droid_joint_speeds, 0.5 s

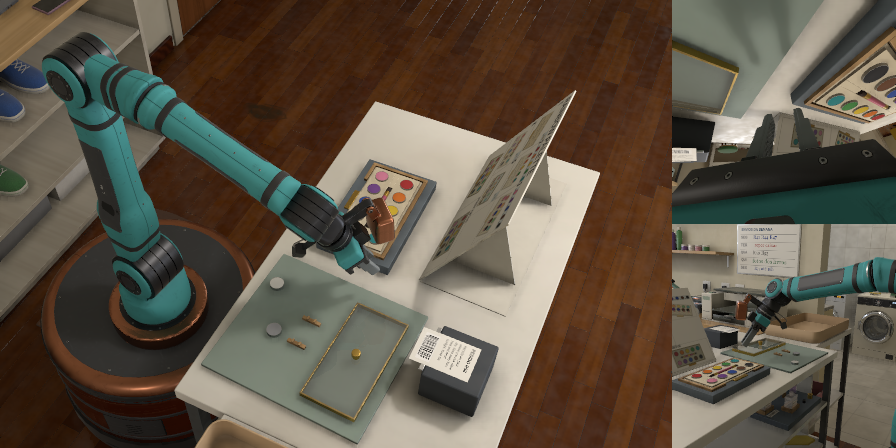R joints -17 -8 112 30 58 -63, 590 266 82, 20 51 -84, -93 37 0, 28. Camera 1304 -408 1328, -51 41 -76, 63 78 0

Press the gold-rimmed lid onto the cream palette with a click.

[0.20, 0.05, -0.05, -0.22, -0.23, 0.60, 0.75]
